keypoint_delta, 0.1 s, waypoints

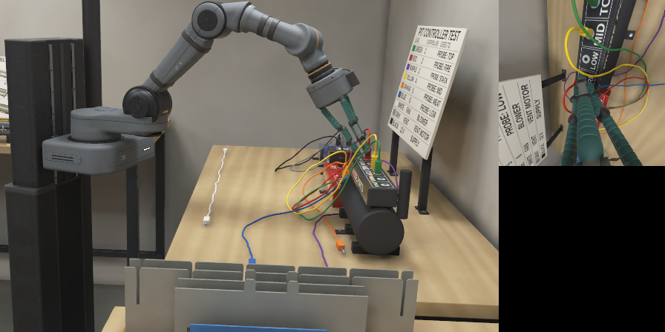R 289 309 1504, 53 84 -10, -59 28 -75, 16. Base. Camera 1347, 1 23 97, 100 -3 0

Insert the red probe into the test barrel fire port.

R500500500507497508494503492 B500500500
